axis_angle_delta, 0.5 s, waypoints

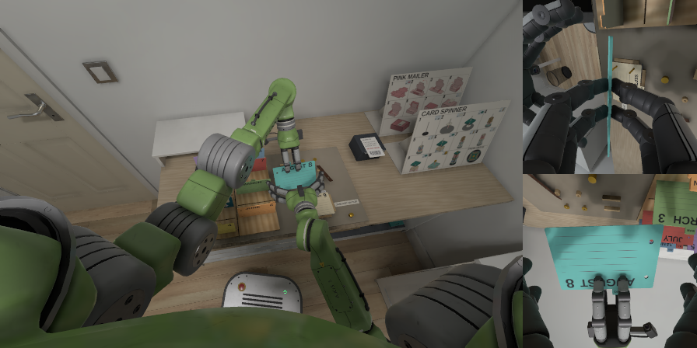R 459 -76 218, 86 12 -50, -22 96 -15, 126, tips 18 -91 136, 18 91 136, -18 91 136, -18 -91 136. L 508 -63 230, -47 -24 -85, 86 12 -50, 0, tips 18 5 145, 18 -7 145, -18 -7 146, -18 5 146. Base. Camera 101 5 850, 51 5 -86, 10 -99 0

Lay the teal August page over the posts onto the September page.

right position: 4.2 0.0 -2.4; rotation: -0.39 0.92 -0.02 1.0; thumb: 0.0 0.0 -0.1; index: 0.0 0.0 0.0; middle: 0.0 0.0 0.0; ring: 0.0 0.1 0.0
left position: -0.1 0.1 0.0; thumb: 0.0 -2.1 -1.2; index: 0.0 3.0 -1.9; middle: 0.0 3.2 -2.1; ring: 0.0 -3.1 -2.0
base: 0.0 0.0 0.0
